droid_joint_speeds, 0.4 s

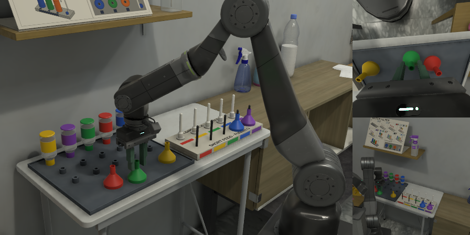R joints -21 35 87 0 58 32, 538 116 60, 0 0 -100, 18 98 0, 33. Torso joints 308. Base. Camera -124 902 641, 51 -76 -39, -82 -57 2

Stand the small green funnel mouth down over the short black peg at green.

[0.00, 0.00, 0.00, 0.00, 0.00, 0.00, 0.88, 0.000, 0.000, 0.000, 0.000]
